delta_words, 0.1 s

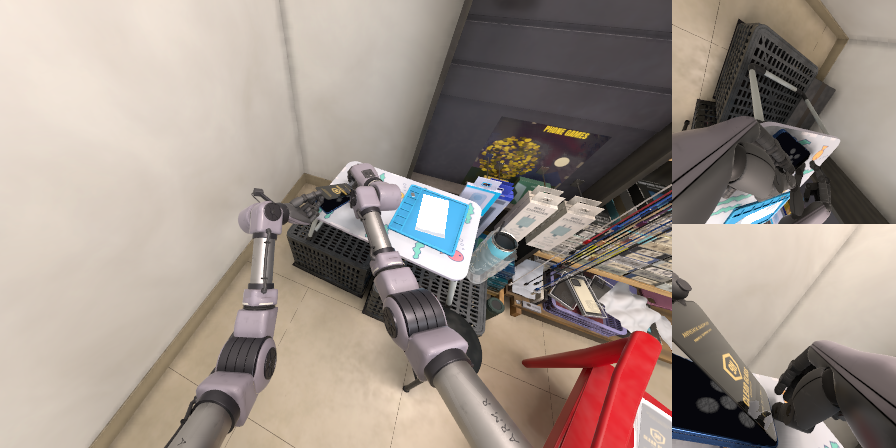R 61 561 607, -16 85 50, -27 -53 80, 9, tips 14 35 124, 21 59 125, 5 59 126, -11 40 66, -27 38 60. L -56 523 508, 78 -20 60, -11 -98 -18, 0, tips 15 -40 125, 21 -53 125, 5 -54 125, -12 -43 56, -28 -40 51. Base. Head -3 53. Camera 1150, 0 80 60, 100 0 0

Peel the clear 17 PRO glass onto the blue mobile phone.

R left 3 down 2 near 3 tipaway 0 open 4t501495501i500500500m500500499r500500499l500500500 L right 0 tipaway 0t505467483i499514494m500514493r500500500l500500500 B500500500
